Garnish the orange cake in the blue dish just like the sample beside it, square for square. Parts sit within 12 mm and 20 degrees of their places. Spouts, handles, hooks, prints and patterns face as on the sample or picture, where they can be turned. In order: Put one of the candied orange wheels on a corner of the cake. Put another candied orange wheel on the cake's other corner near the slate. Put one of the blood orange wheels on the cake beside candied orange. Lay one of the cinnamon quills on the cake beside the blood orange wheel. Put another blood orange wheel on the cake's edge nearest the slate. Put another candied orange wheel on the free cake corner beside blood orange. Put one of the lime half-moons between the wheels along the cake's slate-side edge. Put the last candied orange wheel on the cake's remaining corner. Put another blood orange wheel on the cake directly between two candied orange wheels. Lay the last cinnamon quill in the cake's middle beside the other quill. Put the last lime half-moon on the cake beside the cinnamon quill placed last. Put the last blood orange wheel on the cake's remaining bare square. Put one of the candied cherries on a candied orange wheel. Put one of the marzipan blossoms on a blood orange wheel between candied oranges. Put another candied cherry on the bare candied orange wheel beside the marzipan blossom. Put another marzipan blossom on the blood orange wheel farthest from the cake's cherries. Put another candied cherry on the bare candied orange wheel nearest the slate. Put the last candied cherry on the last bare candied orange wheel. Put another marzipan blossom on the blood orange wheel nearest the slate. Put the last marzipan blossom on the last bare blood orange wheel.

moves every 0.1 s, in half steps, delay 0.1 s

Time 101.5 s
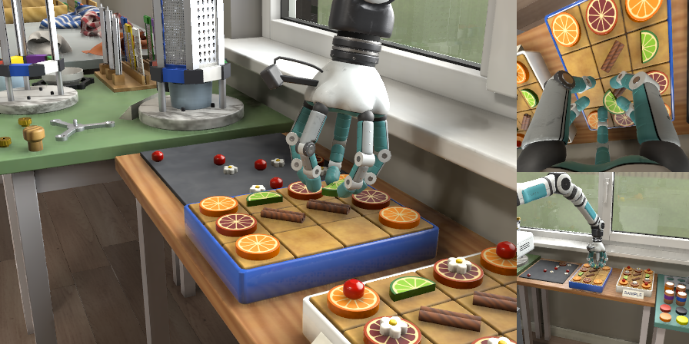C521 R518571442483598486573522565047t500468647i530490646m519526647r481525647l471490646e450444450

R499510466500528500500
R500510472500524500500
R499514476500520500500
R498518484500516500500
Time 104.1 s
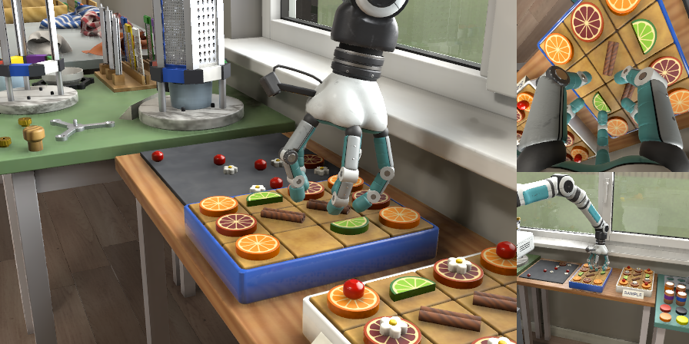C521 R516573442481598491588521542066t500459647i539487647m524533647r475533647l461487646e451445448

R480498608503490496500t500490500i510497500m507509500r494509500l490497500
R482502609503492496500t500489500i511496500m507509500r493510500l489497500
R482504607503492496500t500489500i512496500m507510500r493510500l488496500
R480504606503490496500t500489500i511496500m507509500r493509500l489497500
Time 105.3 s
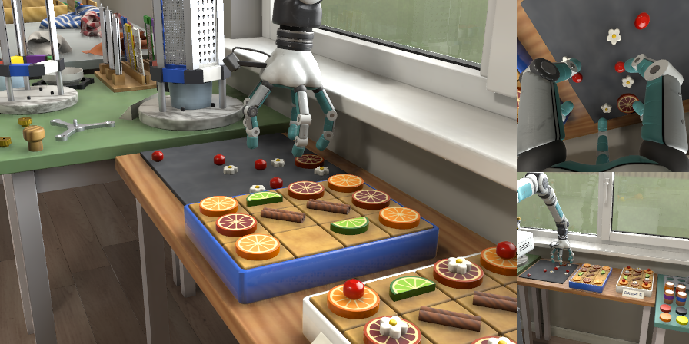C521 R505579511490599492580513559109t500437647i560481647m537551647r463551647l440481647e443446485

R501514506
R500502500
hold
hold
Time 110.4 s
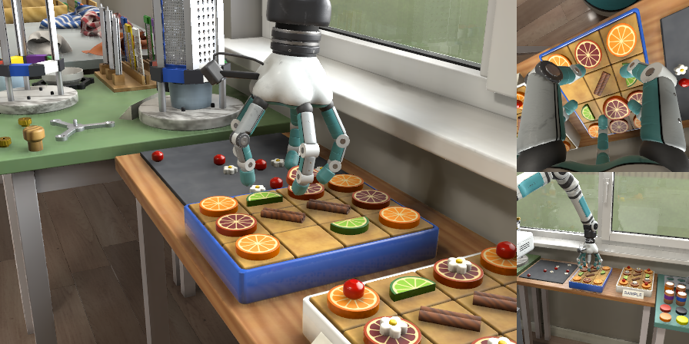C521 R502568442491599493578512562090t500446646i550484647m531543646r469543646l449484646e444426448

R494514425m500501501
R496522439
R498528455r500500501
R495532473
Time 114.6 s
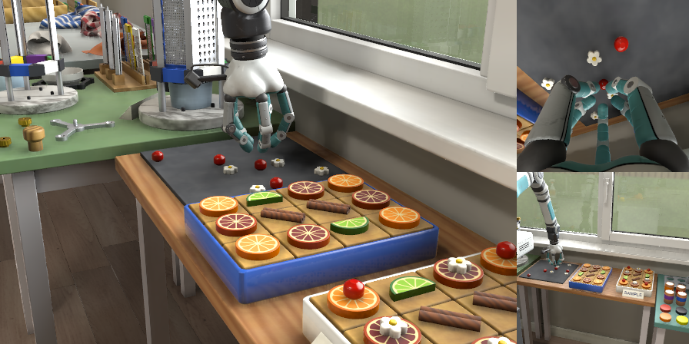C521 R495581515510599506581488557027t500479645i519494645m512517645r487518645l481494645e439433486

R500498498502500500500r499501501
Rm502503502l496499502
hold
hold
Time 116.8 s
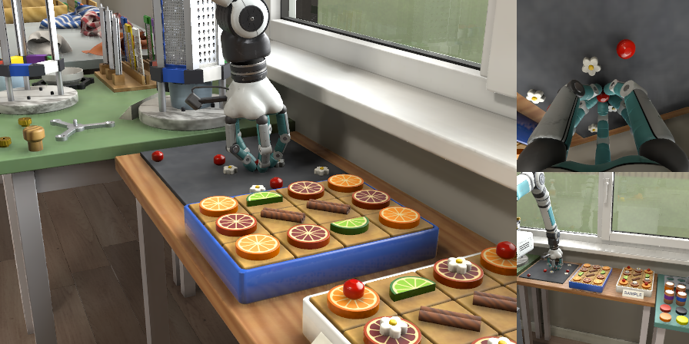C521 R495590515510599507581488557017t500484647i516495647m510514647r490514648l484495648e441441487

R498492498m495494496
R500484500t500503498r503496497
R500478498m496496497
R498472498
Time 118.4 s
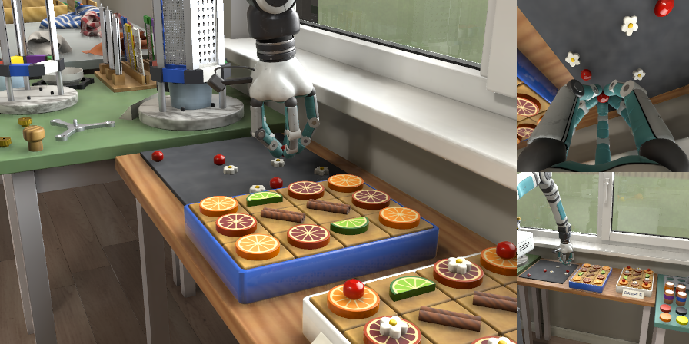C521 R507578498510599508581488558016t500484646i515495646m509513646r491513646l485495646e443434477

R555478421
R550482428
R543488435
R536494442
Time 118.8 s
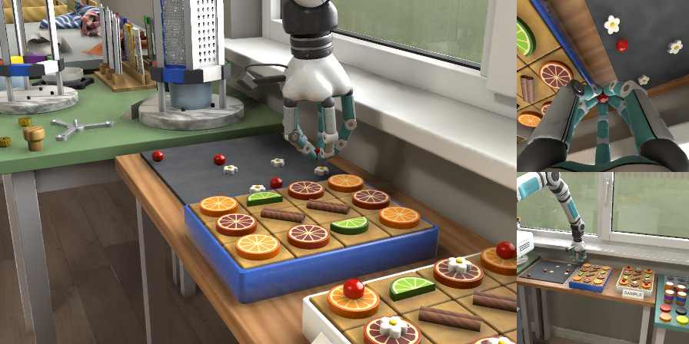C521 R519574482510599508581488558016t500484646i515495646m509513646r491513646l485495646e446435466

R533498452
R523506465
R515514476
R508516487
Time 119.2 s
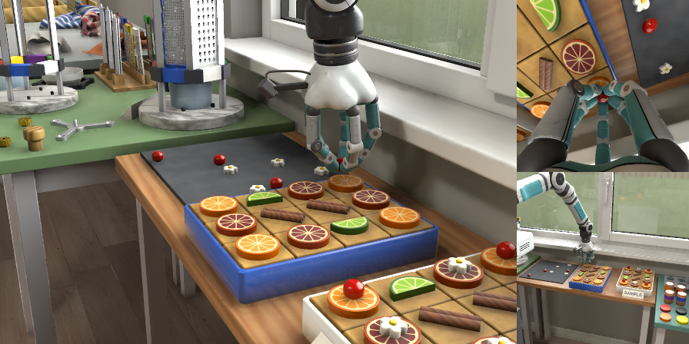C521 R526575473510599508581488558016t500484646i515495646m509513646r491513646l485495646e449439460

R501514496i496501498m498497498r502497498l503501498
R498506500t500501499i499500499m499499499r501499499l501500499
Rt500499500i501500500m500501500r500501500l499500500
hold
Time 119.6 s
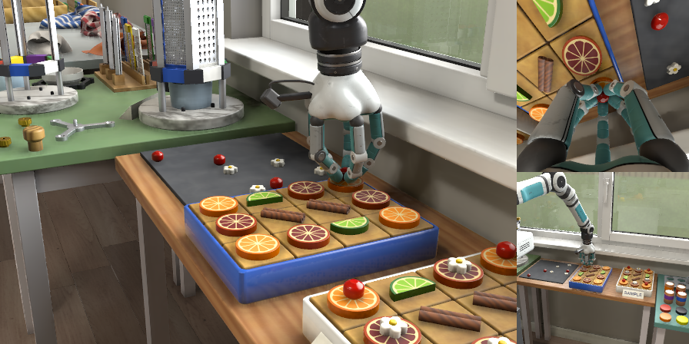C521 R526578471510599507581488558017t500484646i515495646m510513646r490514646l484494646e449442459

Rt500499500i501500500m501501500r499501500l499500500
Rt500499500i501500500
Rt500497500i503499500m502502500r498502500l497499500
Rt500495500i505498500m503504500r497504500l495499500
hold
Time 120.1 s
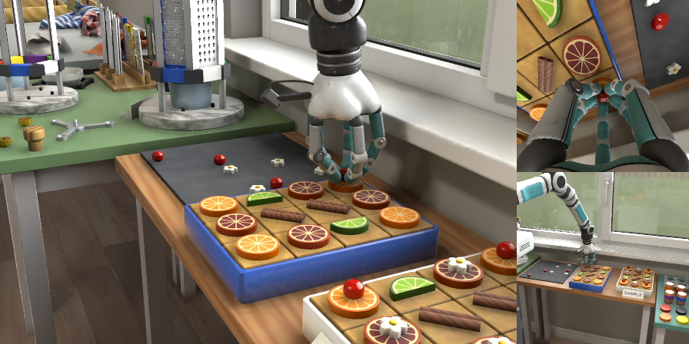C521 R526578471510599507581488558022t500481646i517494646m511515646r489516646l482494646e449442459

Rt500497500
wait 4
R498498500i501500500
R498498502
hold
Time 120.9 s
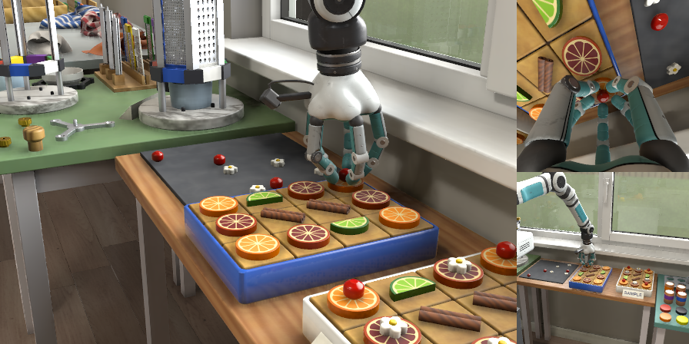C521 R526578471510599507581488558030t500477646i521493646m513518646r487519646l478493646e449442459

hold
hold
R498482502
R495468507
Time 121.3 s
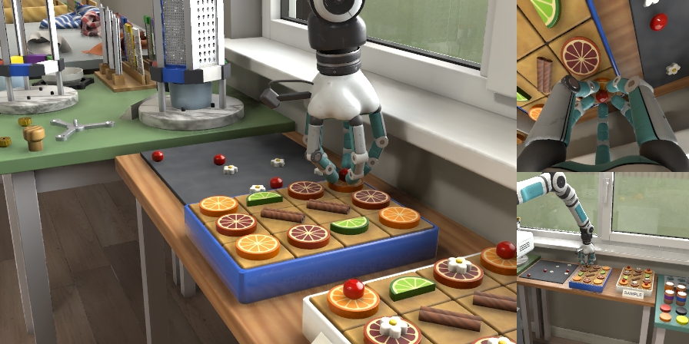C521 R526578472510599507581488558030t500477646i522493646m513518646r487519646l478493646e449442459

R481472534498498502500
R467488564497498504500
R461502584497500506500
R458510587495502505500
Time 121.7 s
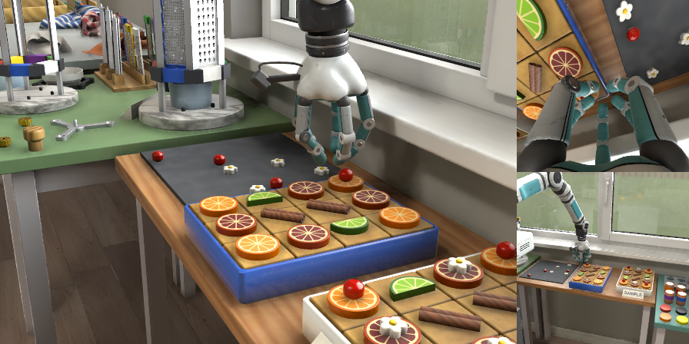C521 R521573482508599506581490558030t500477646i522493646m513518646r487519646l478493646e447437464

R458518587495500505500
R458522589497500506500
R458522587497500506500
R458522585497500506500
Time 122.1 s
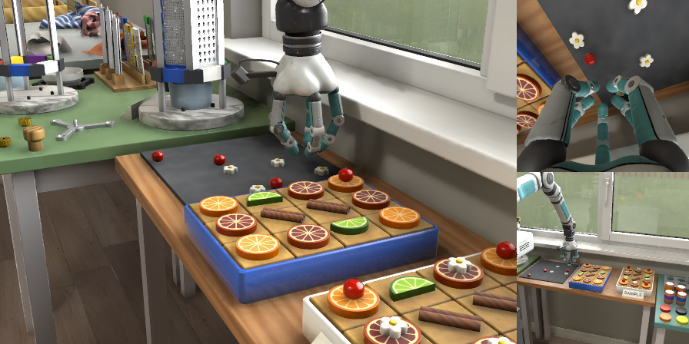C521 R512578502504600503581495558030t500477646i522493646m513518646r487519646l478493646e445439476

R461520578497500504500
R467516566497500504500
R476512547
R486506530
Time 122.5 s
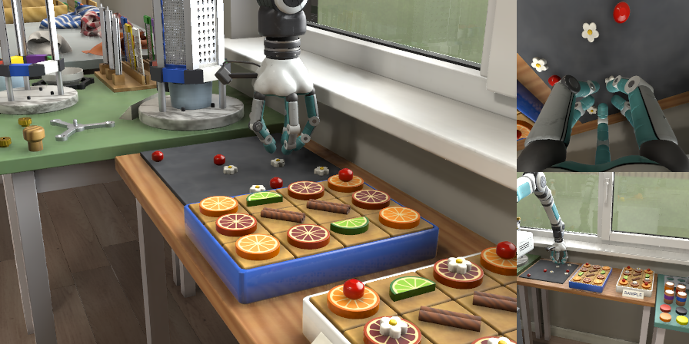C521 R505582518501600500581500558030t500477646i522493646m513518646r487519646l478493646e442444487

R492502513
hold
hold
hold
hold
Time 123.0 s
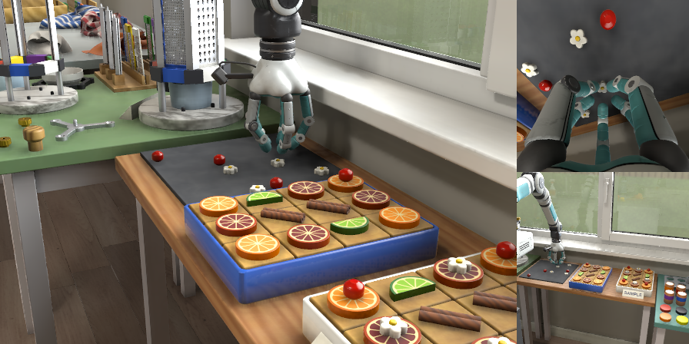C521 R503583521500600500581499558030t500477646i522493646m513518646r487519646l478493646e441445489

hold
R501498496
hold
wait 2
R498510498
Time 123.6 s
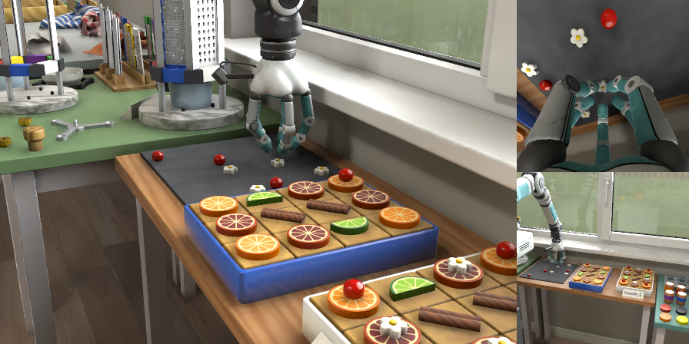C521 R503583521500600500581499558030t500477646i522493646m513518646r487519646l478493646e441445489

R498522498
R498526498
R498524498t500501500i499500500m499499500r501499500l501500500
R498518498t500504500i496501500m497496500r502496500l504501500
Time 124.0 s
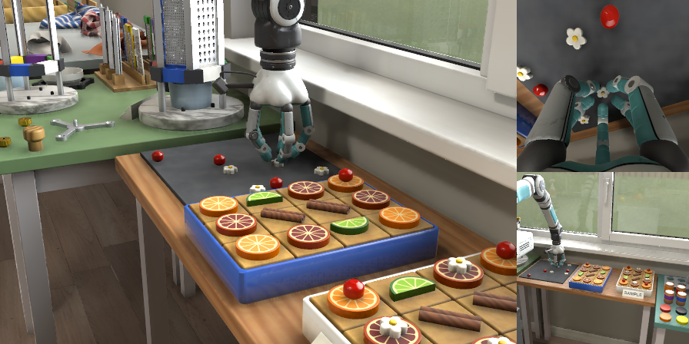C521 R503588521500600500581500558030t500477646i522493646m513518646r487519646l478493646e442449489

R498512498i493502500
Rt500504500i496501500m497496500r503496500l504501500
Rt500504500i496502500m497496500r503496500l505501500
Rt500504500i496502500m499499500r503496500l505502500
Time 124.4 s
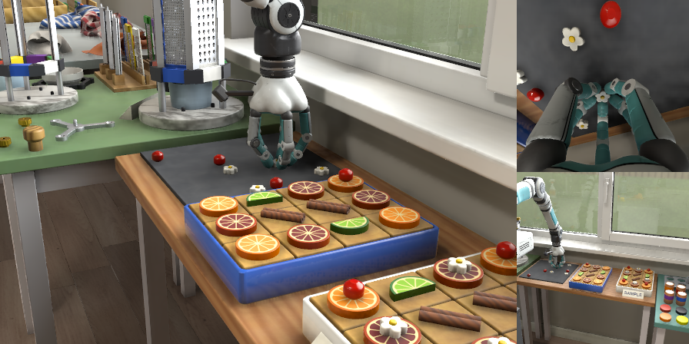C521 R503591521500600500581499558021t500481646i517494646m511515647r489515647l482494647e442452489

Rt500502499i496501498m497497498r502497498l503501498
R498498498500500502500t500503497i494502496m496494496r504495496l506502496
R498494498
R500484498t500503498i495502497m496495497r503496497l505502497
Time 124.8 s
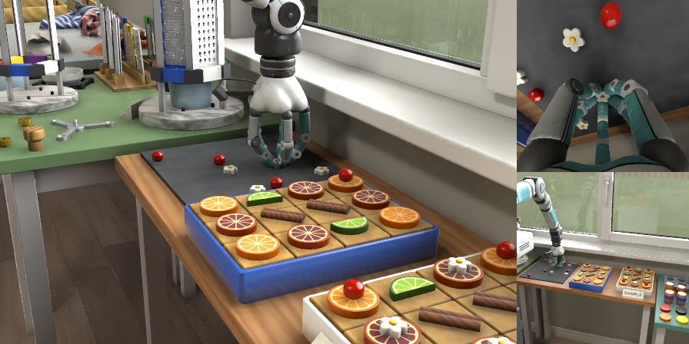C521 R503590521500600500581500558019t500482646i516494646m510514647r490514646l483494646e442452489

R500476498m496496497
R498470498
R498468498
R500478498
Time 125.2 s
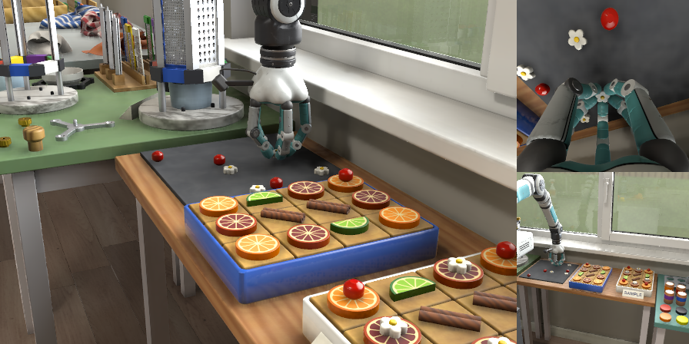C521 R503585521500600500581500558019t500482646i516494646m510513646r490514646l483495646e442448489

hold
hold
hold
R506492483500496500500
R515486466500492500500
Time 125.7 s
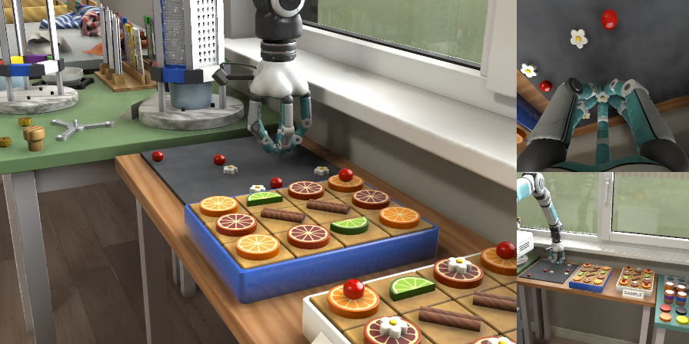C521 R503584521500600500581500558019t500482646i516494646m510513646r490514646l483495646e442446489

R525482445500488500500
R532478428500484500500
R537474416500480500500
R540472410500478500500
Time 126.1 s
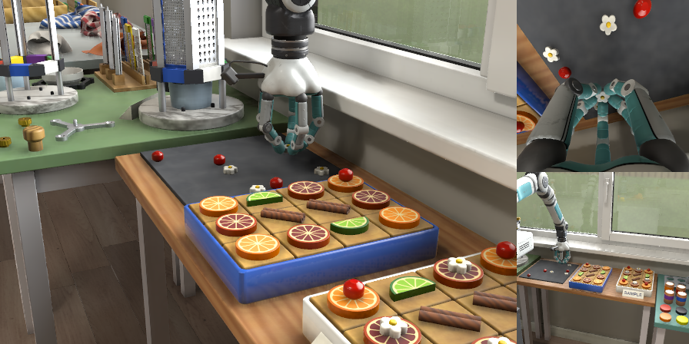C521 R508580509500600500576500565019t500482646i516494646m510513646r490514646l483495646e444443482

R540472409500480500500
R540472410500480500500
R540472410500478500500
R540474410500478498500
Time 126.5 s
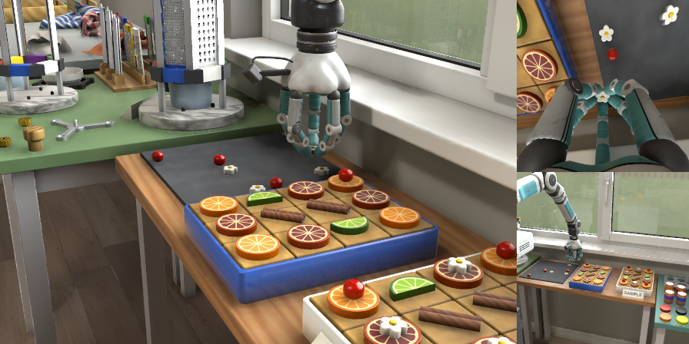C521 R518575490499600500564500577019t500482646i516494646m510513646r489514646l483495646e447441471

R538478412500480498500
R537482416498482500500
R534492424498482500500r502495498l505501498
R531502433500484500500
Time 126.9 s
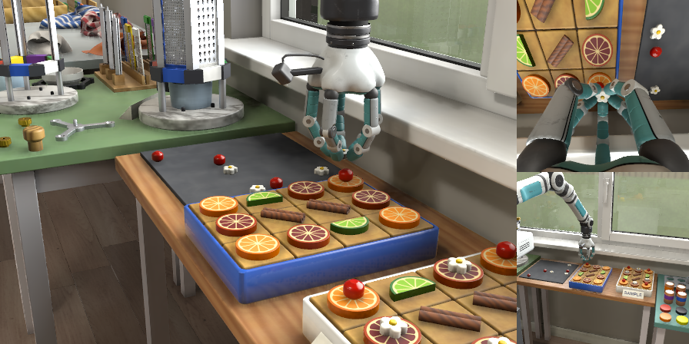C521 R527570471500600500551500586019t500482646i516494646m510513646r489514646l483495646e449441460

R523514445500488500500
R518522456500490500500
R510528473
R504528486498498498500
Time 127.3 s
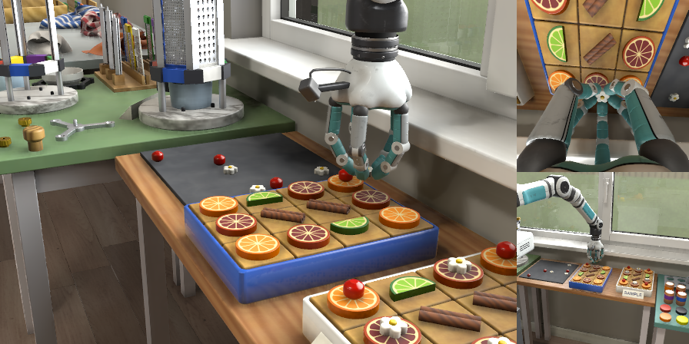C521 R533573458499600501542500591019t500482646i516494646m510513646r489514646l483494646e451449454

R501522496
R500514500t500502499i497501499m498497499r503497498l504501498
R498508502500500500500t500501499i499500499m499499499r501499499l501500499
Rt500499500i501500500m500501500r499500500l499500500
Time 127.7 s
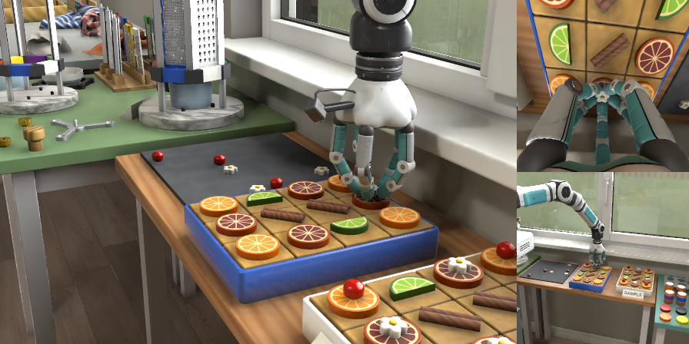C521 R533578456500600500541500591019t500482646i516494646m510514646r489514646l483494646e452454453

Rr499501500
R498496500t500499500i501500500m500501500l499500500
Rt500499500i501500500m501501500r499501500l499500500
Rt500497500i503499500m502503500r498502500l497499500
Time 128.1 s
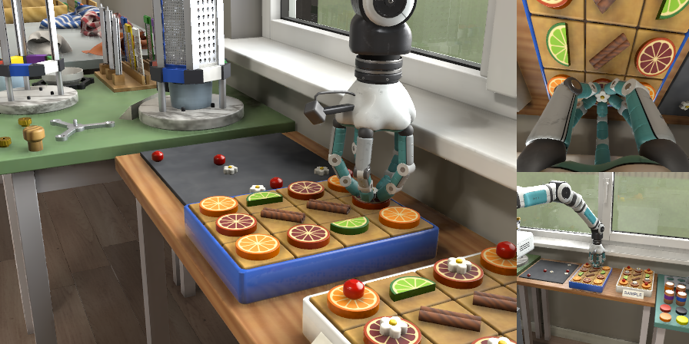C521 R533579457500600500541500591022t500481646i517494646m511515646r488515647l482494647e452454453

Rt500497500i504499500m502503500r498503500l496499500
Rt500497500m503503500r498504500
Ri503499500m502503500
Rt500498500
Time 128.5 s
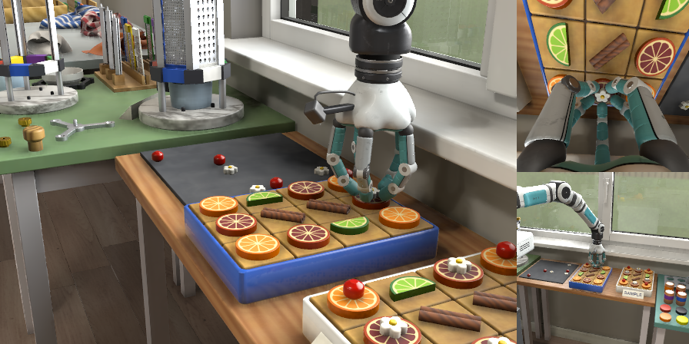C521 R533579457500600500541500591028t500478646i521493646m513518646r486518646l478493646e452454453

Rl499500500
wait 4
R498498502i501500500
hold
hold
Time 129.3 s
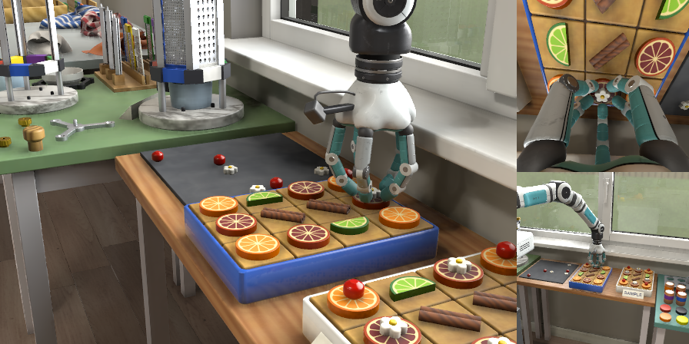C521 R533579457500600500541500591032t500476646i522493646m514520646r485519647l477492647e452454453

R496498499
hold
hold
R498482500
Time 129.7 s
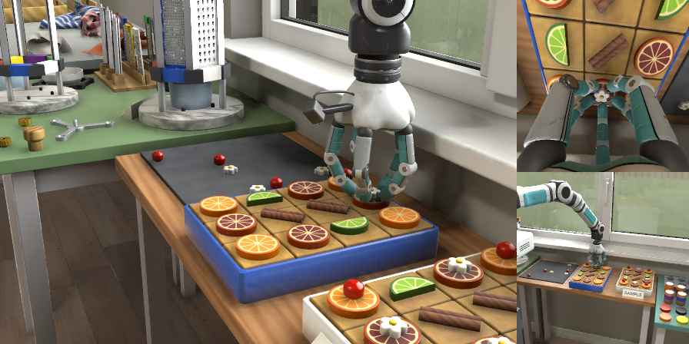C521 R533579457500600500541500591032t500476646i523493646m514520646r485519647l477492647e452454453

R496468503
R479460523500498500500
R460464543500496500500
R446478559500496500500
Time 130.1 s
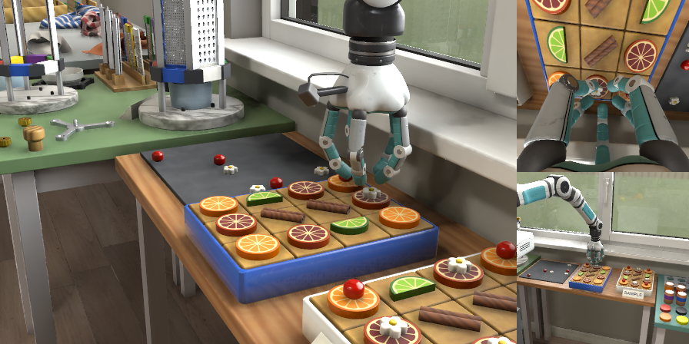C521 R530572460500600500540500592032t500476646i523493646m514520646r485519647l477492647e451447454

R438498570500496500500
R438512574500494500500
R438518572500494500500
R436522570502494500500
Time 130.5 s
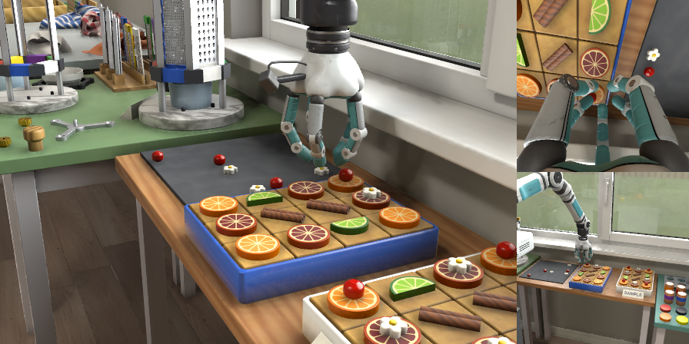C521 R517573476500600500537500593032t500476646i523493646m514520646r485519647l477492647e448437463

R438524569502496502500
R445524561500496502500
R455526551500496500500
R469524532
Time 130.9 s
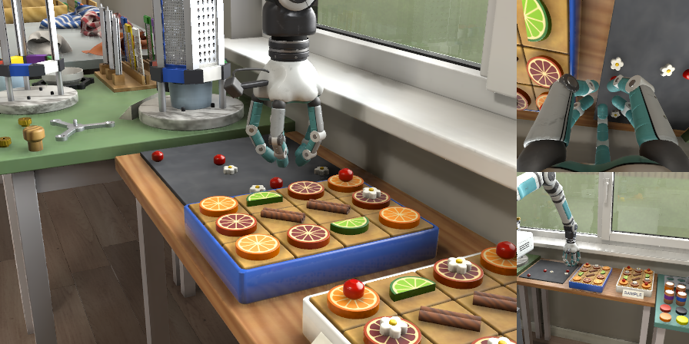C521 R505579490500600500533500594032t500476646i523493646m514520646r485519647l477492647e445435472

R482518518
hold
R496502499
hold
